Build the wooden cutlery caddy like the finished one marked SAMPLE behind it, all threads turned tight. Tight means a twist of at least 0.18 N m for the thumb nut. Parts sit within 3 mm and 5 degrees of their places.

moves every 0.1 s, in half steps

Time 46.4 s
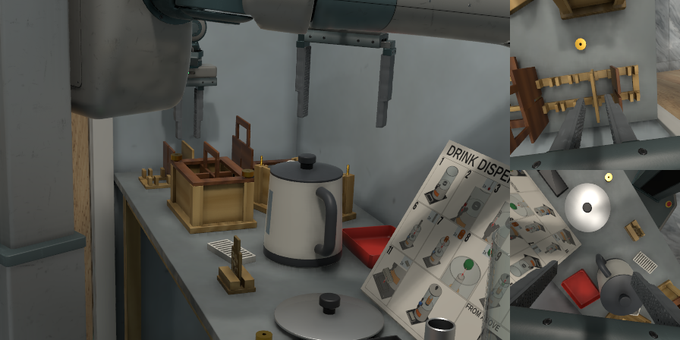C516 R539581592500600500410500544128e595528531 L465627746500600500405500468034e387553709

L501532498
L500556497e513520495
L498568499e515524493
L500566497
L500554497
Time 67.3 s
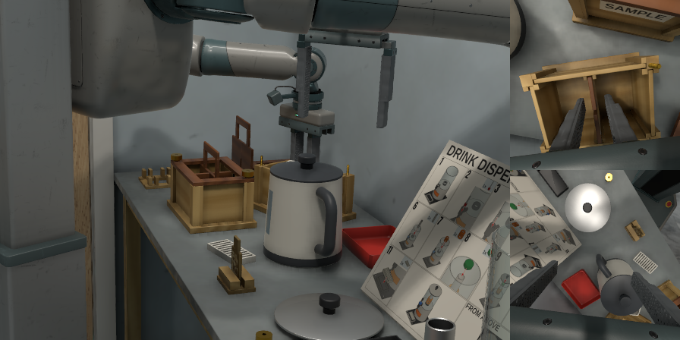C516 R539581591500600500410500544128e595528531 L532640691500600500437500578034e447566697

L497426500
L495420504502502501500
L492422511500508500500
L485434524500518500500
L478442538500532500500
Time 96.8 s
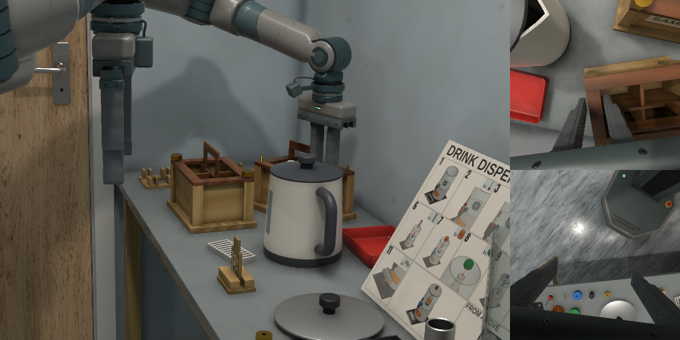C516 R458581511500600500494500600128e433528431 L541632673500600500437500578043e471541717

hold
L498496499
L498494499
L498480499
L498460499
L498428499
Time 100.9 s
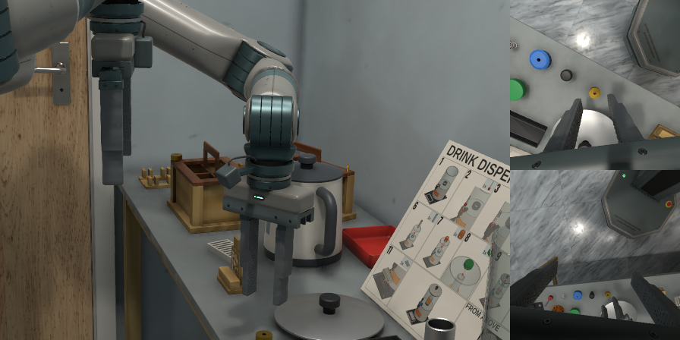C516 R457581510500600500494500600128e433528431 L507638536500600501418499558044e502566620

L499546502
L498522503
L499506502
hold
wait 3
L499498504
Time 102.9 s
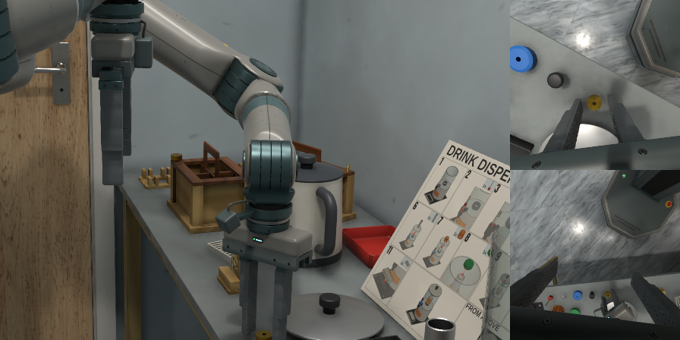C516 R457581510500600500494500600128e433528431 L508653536500600501418500558044e499573620

hold
hold
L499498502499500502460
L499498502500500500460
L499498502500500500465
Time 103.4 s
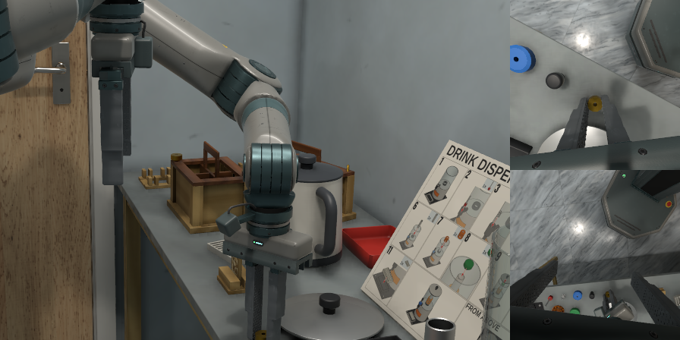C516 R457581510500600500494500600128e433528431 L508654536500600500418500558023e498574620

hold
L499494502
L499476502
L499448502
L499410502e524458505
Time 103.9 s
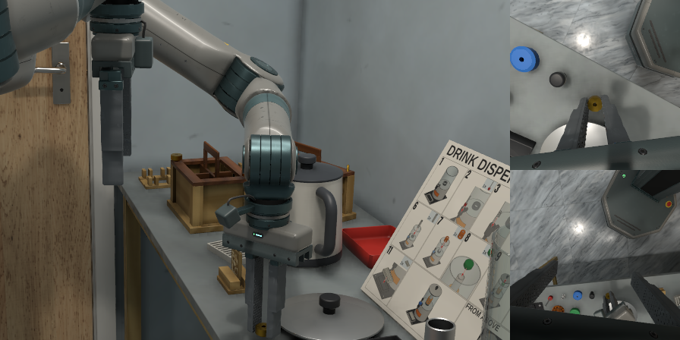C516 R457581510500600500494500600128e433528431 L508649536500600500418500558023e499573620

L500382503e531442505
L501370508e533436506
L503374517e530438514
L510388541499498502500e528446537
L520402568
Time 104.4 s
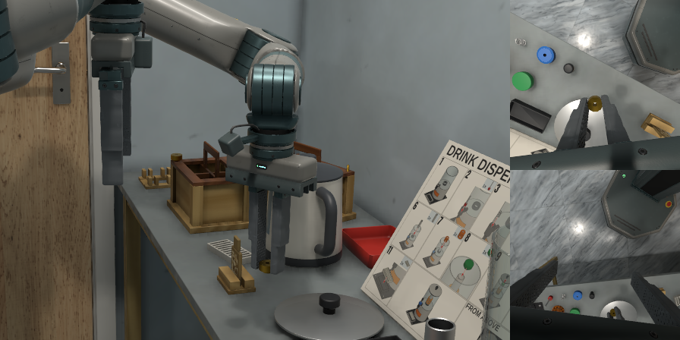C516 R457581510500600500494500600128e433528431 L509624540500600500418501557023e505560624

L531418601500496500500
L539432624502496501500
L544444637502496501500
L545454643502496501500e500464630
L546458646502496501500e492464632
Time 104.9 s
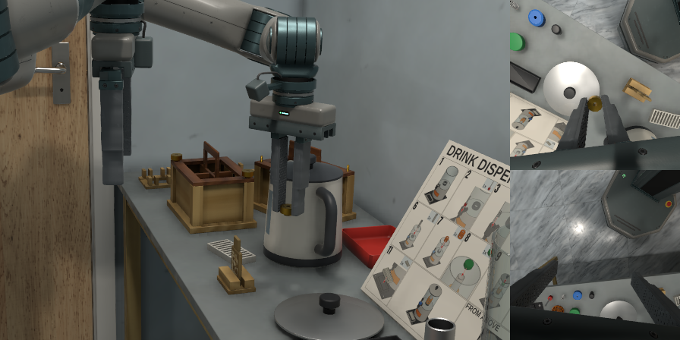C516 R457581510500600500494500600128e433528431 L517611566500600500417500555023e508553648

L546460646502496501500e484462632
L546458646502496501500e476464626
L544460645500496500500e470464621
L544458645500494500500e463464621
L544460645e460464611
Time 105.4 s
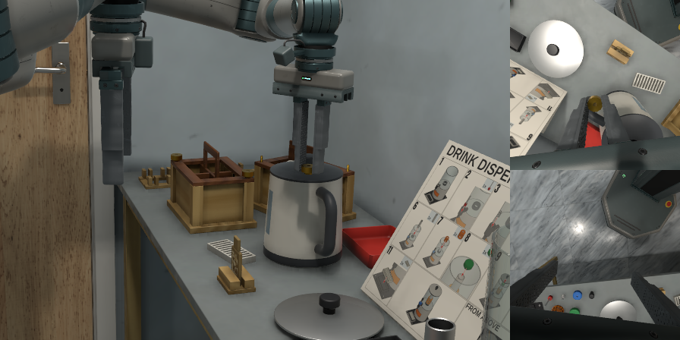C516 R457581511500600500494500600128e433528431 L527602597500600499415500552023e503545676

L546458646502494501500e456460606
L546458646
L546458646503496500500
L544460645501496498500
L544460645501494498500
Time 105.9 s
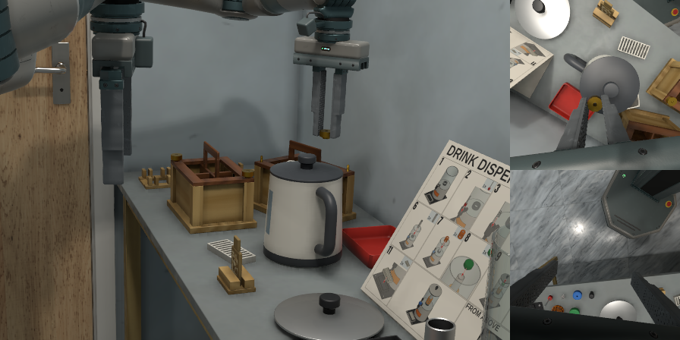C516 R458581511500600500494500600128e433528431 L537594628500600500413500550023e492537697

L544460645
L545458643500496500500
L545458643500496500500
L545458643
L544460645503496500500e467472536
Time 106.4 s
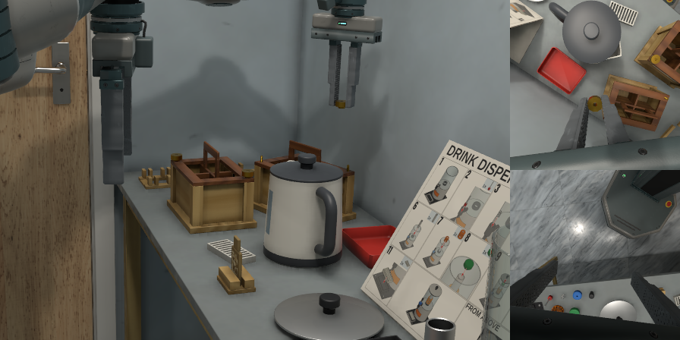C516 R458581511500600500494500600128e433528431 L547586659499600499412500547023e481531711

L543470639503496500500e477474525
L540486630
L534512608501496498500
L523540581
L512578548
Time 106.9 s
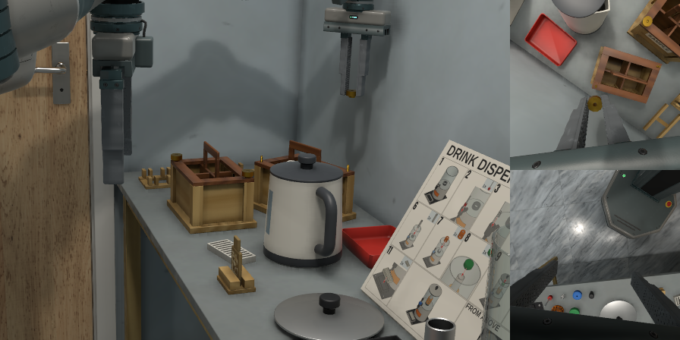C516 R458580511500600500494500600128e433528431 L555587683499600499411500545023e477528715

L505606523
L500624507
L498622499
L497598498
L497570498
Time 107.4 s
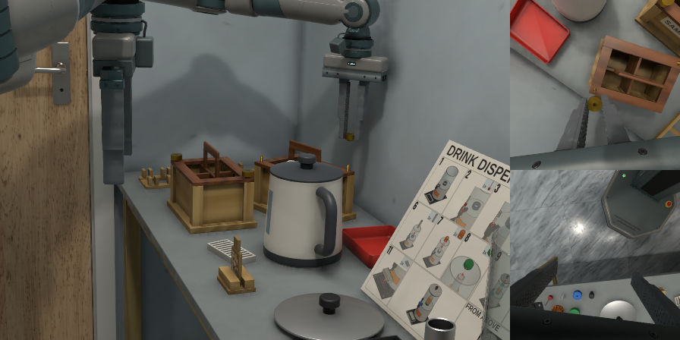C516 R458581511500600500494500600128e433528431 L555612685499600500411500545023e476536715

L498536499
L497516498
hold
L497500498
hold
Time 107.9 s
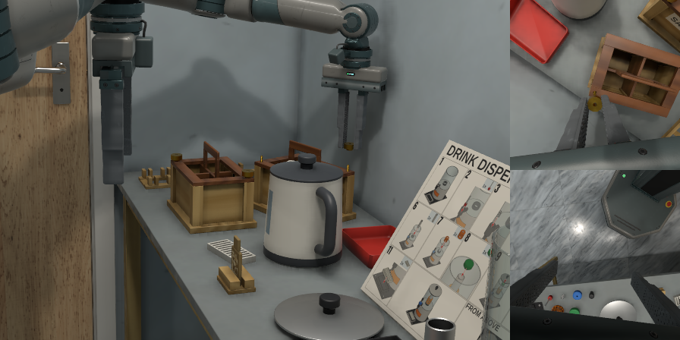C516 R458581511500600500494500600128e433528431 L555615685500600500411500545023e476537715

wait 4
L497496498
L495496497
hold
L495496497
hold
hold
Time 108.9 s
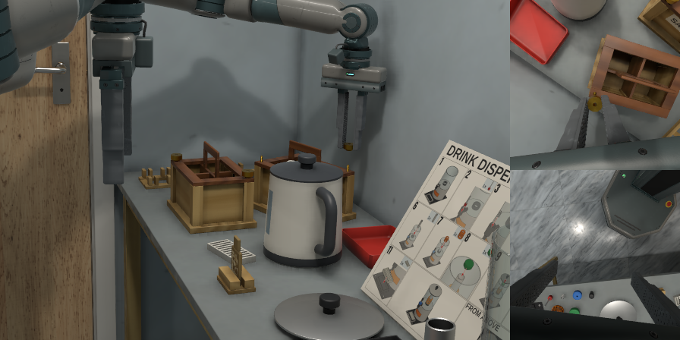C516 R458580511500600500494500600128e433528431 L555615684500600500411500545023e476537715

hold
L498498499
L498502499
L497508498
L497510498
L497512498
L498510499
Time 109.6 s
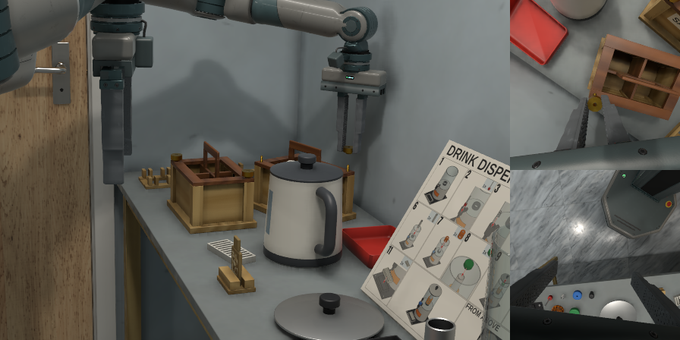C516 R458581511500600500494500600128e433528431 L555617684500600500411500545023e476538714

L497512498
L498510499e510500493
L497512498
L498510499
L498512499
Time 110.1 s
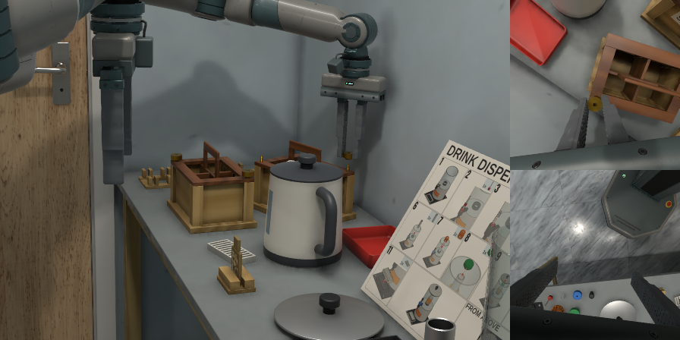C516 R458581511500600500494500600128e433528431 L555620684500600500411500545023e476538714

L498512499
L498510499
L497506498
L496504499
L496502499
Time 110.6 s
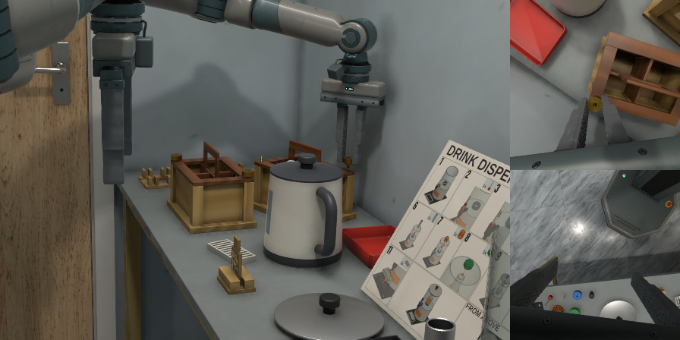C516 R458580511500600500494500600128e433528431 L555623684500600499411500545023e476539714

L497502500
L498502499
L498506499
L497508498
L497510498
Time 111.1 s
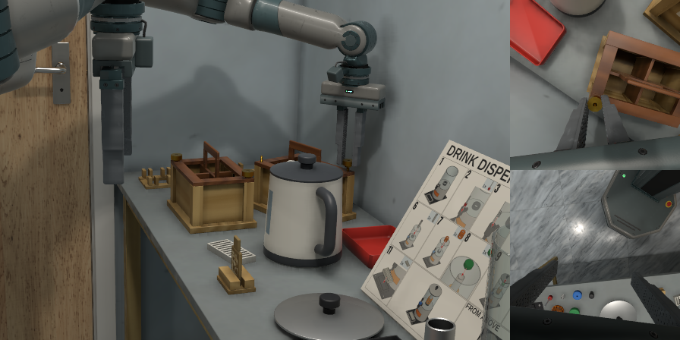C516 R458581511500600500494500600128e433528431 L555625684500600500411500545023e476540713

L497510498
L498508499
hold
L498496499
L497496500
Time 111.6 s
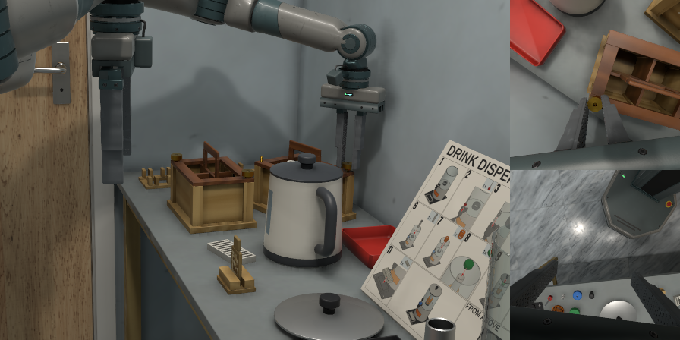C516 R457580511500600500494500600128e433528431 L555626684500600499411500545023e477541713

hold
hold
hold
hold
L497496500501518498500
L497496500501538498500
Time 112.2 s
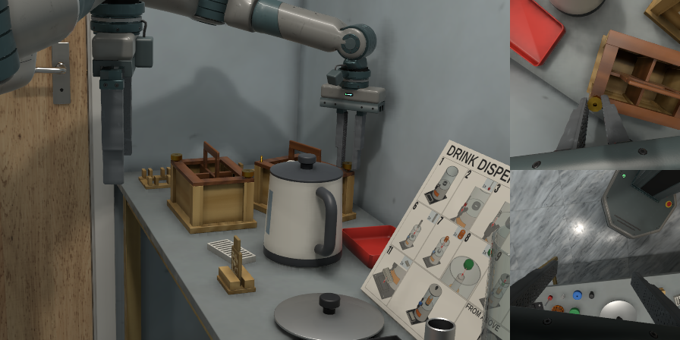C516 R458581511500600500494500600128e433528431 L555626684500600500411500546023e476541713

L497496500500570500500
L497496500500596500500
L496496499500612500500
L496496499500618500500
L496496499500620500500
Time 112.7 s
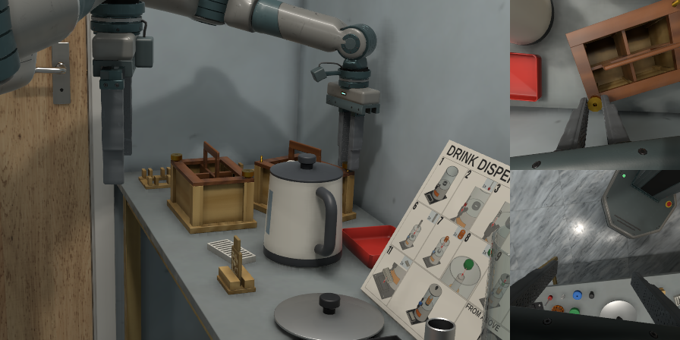C516 R458581511500600500494500600128e433528431 L555626684500600500459500591023e476541713

L496496499500620500500e505494496
L496496499500620500500
L496496499500614500500
L496496499500582500500
hold
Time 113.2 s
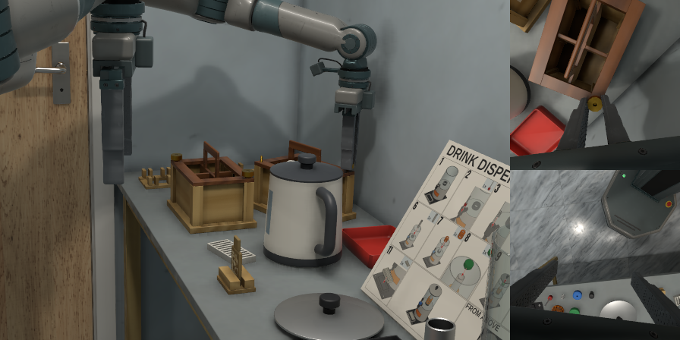C516 R458581511500600500494500600128e433528431 L555626684500600500539500592023e477540713

hold
hold
hold
L497496500500482500514
L496496499500462500500
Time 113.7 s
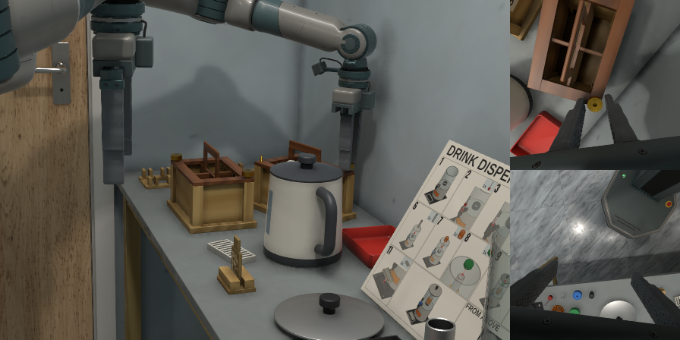C516 R458581511500600500494500600128e433528431 L555626684500600500541500591037e477540713

L497496498500428500500
L497498498500404500500
L500498497500388500500e506500495
L498498499500382500500
L498496499500380500500
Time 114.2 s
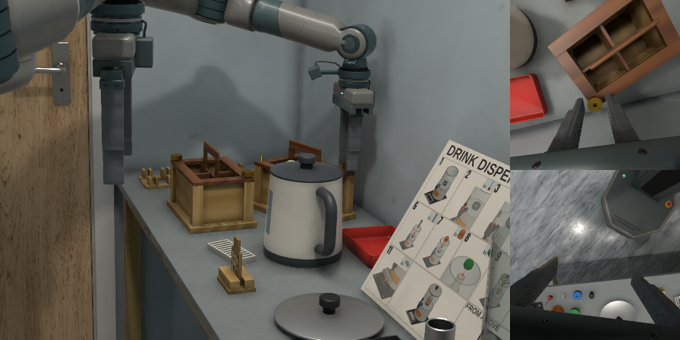C516 R458581511500600500494500600128e433528431 L555626684500600500479500598037e477540713

L497496500500380500500
L498496499500380500500
L497498498500386500500
L497498498500418500500
hold
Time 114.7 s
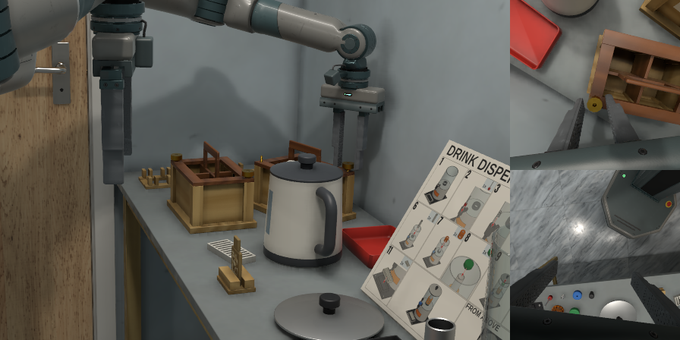C516 R458581511500600500494500600128e433528431 L555626684500600500412500547037e476541713

hold
hold
hold
L498498499500518500463
L498498499500538500500
L498498499500570500500
